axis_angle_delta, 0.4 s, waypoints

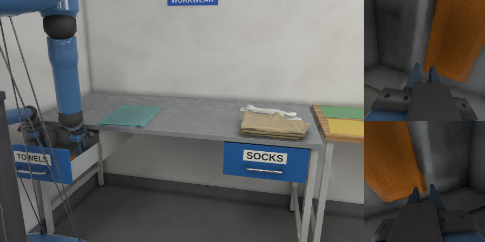R 455 -8 640, 23 7 -97, 97 -1 23, 29. L 446 215 640, 24 -7 -97, -97 0 -24, 27. Base. Camera -1001 -946 1319, 92 24 -30, 25 -97 0

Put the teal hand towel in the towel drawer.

right position: -0.5 0.0 1.6
left position: -0.2 0.0 1.6; rotation: -0.03 -1.00 0.03 0.2; gripper: 3.0
base: 0.0 0.0 0.0
